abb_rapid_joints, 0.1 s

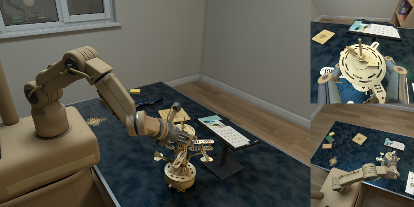R joints 62 50 87 57 65 -55, 410 -282 949, 81 17 -56, 20 -98 0, 61, tips 0 -38 122, 10 39 123, -10 36 123. Torso joints 447. Camera -6 -786 1399, 47 76 -46, 85 -53 -1
MoveAbsJ [62.4,50.1,87.0,57.1,65.0,-55.3], vmax, fine, tool0;
g_MoveTo 61.1;
Set_thumb [0.0,-38.0,122.3];
Set_index [9.7,38.6,123.4];
Set_middle [-9.7,36.4,123.5];
Set_torso [447.0];

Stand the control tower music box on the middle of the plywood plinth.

MoveAbsJ [62.8,46.1,92.9,57.8,64.9,-57.4], vmax, fine, tool0;
g_MoveTo 46.5;
Set_thumb [0.0,-34.4,122.3];
Set_index [9.7,35.8,123.4];
Set_middle [-9.7,32.2,123.2];
